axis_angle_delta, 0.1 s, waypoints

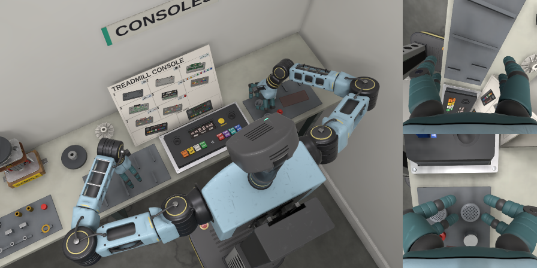R 424 -269 42, 0 41 -91, 100 0 0, 40, tips 19 -28 112, 19 28 113, -19 28 113, -19 -28 112. L 367 343 130, 0 0 -100, 96 28 0, 112, tips 19 66 131, 19 -66 131, -19 -66 131, -19 66 131. Base. Camera -118 263 1435, 34 -17 -92, -45 -89 0

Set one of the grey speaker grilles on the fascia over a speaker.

right position: 0.1 0.2 -2.4; gripper: 4.0; thumb: 0.0 0.0 0.0; index: 0.0 0.0 0.1; middle: 0.0 0.0 0.1; ring: 0.0 0.0 0.1
left position: 0.0 0.0 0.0; thumb: 0.0 0.0 0.0; index: 0.0 0.0 0.0; middle: 0.0 0.0 0.0; ring: 0.0 -0.1 0.1
base: 0.0 0.0 0.0
